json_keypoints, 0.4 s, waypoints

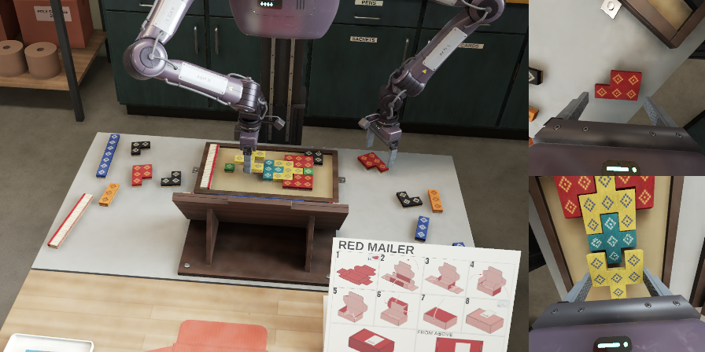R 173 -76 51, 0 0 -100, 100 -2 0, 89. L 78 325 33, 0 -1 -100, -86 -50 1, 101. Base. Camera 1594 49 1204, -76 -4 -65, -8 100 2
{"right": {"points": [172.8, -75.9, 171.3, 118.3, -75.2, 51.3, 227.4, -77.1, 51.4]}, "left": {"points": [78.7, 326.4, 152.5, 25.9, 295.0, 32.9, 130.8, 355.9, 32.1]}, "base": [0.0, 0.0, 0.000]}

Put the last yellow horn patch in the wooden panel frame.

{"right": {"points": [171.6, -76.2, 161.1, 119.4, -75.3, 41.2, 223.6, -75.8, 41.1]}, "left": {"points": [79.0, 325.4, 152.7, 26.1, 294.3, 33.1, 131.0, 355.1, 32.4]}, "base": [0.0, 0.1, 0.000]}
